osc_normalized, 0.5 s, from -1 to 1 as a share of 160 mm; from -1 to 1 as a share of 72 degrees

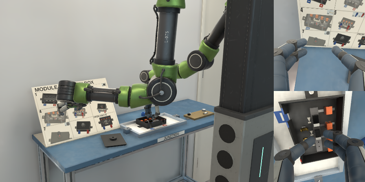R 550 -113 909, 16 -1 -99, 99 -1 16, 16, tips 0 -17 144, 12 16 146, -12 16 147. L 502 402 1059, 82 -3 -58, -3 -100 0, 50, tips 0 34 146, 12 -33 146, -12 -33 147. Base. Camera -617 861 1434, 78 -58 -24, -60 -80 0

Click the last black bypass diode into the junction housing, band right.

[-0.097, -0.705, 0.124, -0.012, -0.076, 0.002, 0.67, 0.000, -0.014, 0.007, 0.000, 0.006, 0.000, 0.000, 0.006, 0.000, -0.002, -0.001, 0.002, 0.000, 0.000, 0.000, 0.21, 0.000, 0.000, 0.000, 0.000, 0.000, 0.000, 0.000, 0.000, 0.000, 0.000, 0.000, 0.000]
